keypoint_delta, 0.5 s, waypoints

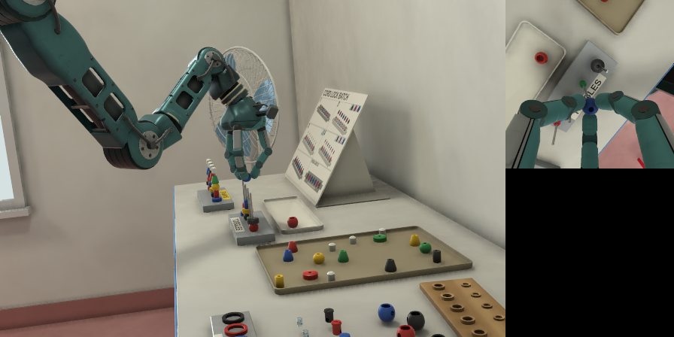R -35 244 1289, -2 98 -20, -97 -7 -24, 16, tips 0 -15 152, 14 8 152, -15 9 152. Base. Camera 1163, -2 18 98, 100 9 0

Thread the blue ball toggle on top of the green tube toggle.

R494512499498498495527502503t500506498i492496496m507496497 B500500500
